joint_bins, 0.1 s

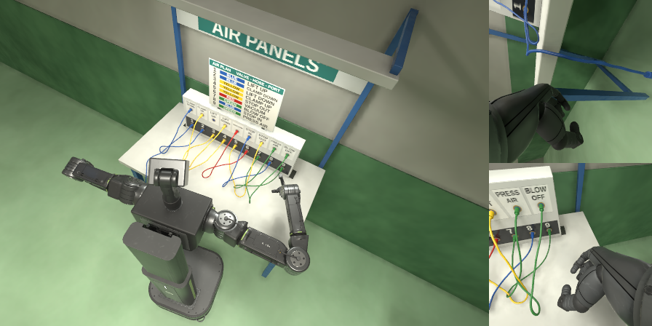R joints 86 104 -81 127 89 -65 84, 394 -374 1051, 9 62 -78, 65 -63 -42, 14, tips 14 21 91, 14 58 91, 6 37 63, -8 34 56, -17 33 50. L joints 48 86 -122 116 -26 -60 96, 262 479 742, 0 54 -84, -100 1 0, 14, tips 14 -21 90, 14 -58 92, 5 -36 62, -9 -34 55, -18 -34 49. Torso joints 739. Base. Camera -325 -316 2212, 58 10 -81, 31 -94 10

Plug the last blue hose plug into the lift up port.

128 128 128 128 128 128 128 45 128 128 128 128 128 128 128 128 128 128 128 128 128 128 128 121 117 125 125 117 124 120 43 128 128 128 128 128 128 128 128 128 128 128 128 128 128 128 128 128 128 128
